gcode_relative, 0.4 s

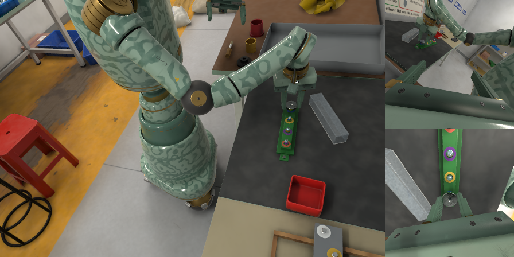R 528 -244 46, 0 -1 -100, -100 -2 0, 35. L 334 48 199, 7 -96 -28, -94 -15 31, 110. Base. Camera 398 -884 682, -20 64 -74, 98 10 -18

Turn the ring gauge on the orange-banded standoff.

T1 G91 G1 X0.3 Y0.1 Z0.4 A0.0 B0.2 C11.8 S46.5
